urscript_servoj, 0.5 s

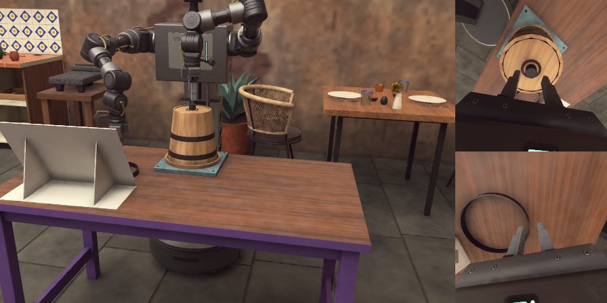R joints 91 14 -120 73 -67 15 47, 570 -191 817, -12 -3 -99, -97 -22 13, 26. L joints 117 14 -108 108 -71 21 118, 477 95 1031, 0 0 -100, 92 40 0, 44. Torso joints 723. Base. Camera 2126 506 1380, -93 -15 -33, -16 99 2
servoj([1.5955, 0.2477, -2.0958, 1.2656, -1.1650, 0.2662, 0.8133]) # right
rq_move(194) # right
servoj([2.0460, 0.2369, -1.8887, 1.8924, -1.2320, 0.3716, 2.0538]) # left
rq_move(153) # left
set_torso([0.723])
set_base([0.000, 0.000, 0.0000])

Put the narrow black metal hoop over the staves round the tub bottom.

servoj([1.5429, 0.2257, -2.1302, 1.2095, -1.1112, 0.2503, 0.7764]) # right
servoj([2.0493, 0.2378, -1.8875, 1.8912, -1.2335, 0.3760, 2.0520]) # left
rq_move(152) # left
set_torso([0.721])
set_base([0.000, 0.000, 0.0004])
